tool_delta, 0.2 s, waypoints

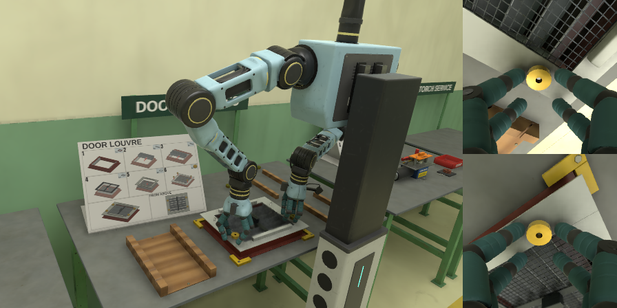R 261 627 1101, -8 100 0, 2 0 -100, 29, tips 19 -22 131, 19 23 131, -19 22 131, -19 -22 131. L 62 625 943, -3 100 -8, 93 -1 -37, 29, tips 19 22 131, 19 -23 131, -19 -22 131, -19 22 131. Base. Camera 685, 3 35 94, 100 -9 0

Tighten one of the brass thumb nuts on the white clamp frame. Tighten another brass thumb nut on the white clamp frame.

R498504500497500470493t500504500i500496500m500495500r500505500 L500504500497500466491t500494500i500505500m500505500r500494500 B500500500
